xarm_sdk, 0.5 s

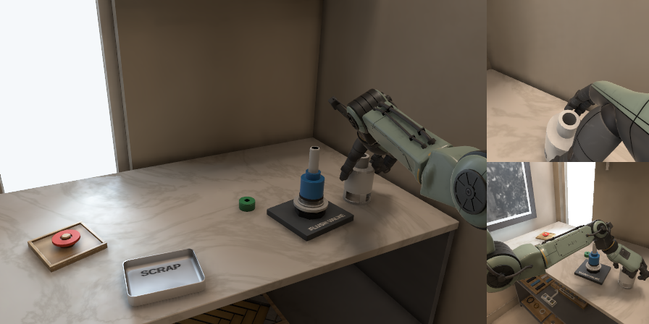R 671 -169 84, 40 7 -91, 15 -99 0, 86, tips 19 3 149, 31 108 150, 8 108 150, -14 51 72. Base. Camera -132 484 550, 84 -35 -41, -38 -92 1
arm.set_servo_cartesian([670.7, -169.4, 84.0, -179.8, -24.0, 8.8])
arm.set_gripper_position(634)
arm.move_thumb(19.3, 3.3, 148.7)
arm.move_index(31.2, 108.4, 149.9)
arm.move_middle(8.2, 108.2, 149.7)
arm.move_ring(-13.7, 50.6, 72.4)
base.move(0.0, 0.0, 0.0)

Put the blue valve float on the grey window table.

arm.set_servo_cartesian([637.4, -174.5, 112.8, -179.8, -24.0, 8.8])
arm.set_gripper_position(703)
arm.move_thumb(19.2, -1.4, 148.7)
arm.move_index(31.0, 113.3, 149.9)
arm.move_middle(8.2, 113.4, 149.7)
arm.move_ring(-13.7, 48.0, 79.1)
base.move(0.1, 0.0, 0.0)
